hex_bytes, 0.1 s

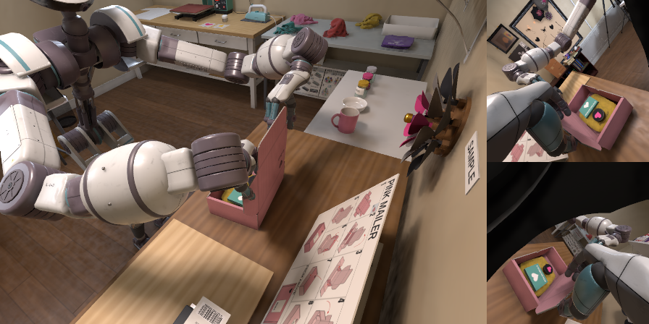R -9 479 458, 26 96 14, 6 -16 99, 53, tips 20 21 153, 30 94 155, 6 95 155. L 99 479 690, 7 96 -28, 72 15 68, 47, tips 20 -26 153, 30 -91 154, 6 -94 154. Base. Camera 698, -4 67 74, 100 6 0

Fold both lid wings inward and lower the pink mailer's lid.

8318177FC8407EF8B69F38007E98008007F18008008008008327E68027C5803749C2E8027CB7F180081E7FB8018117FB800800800
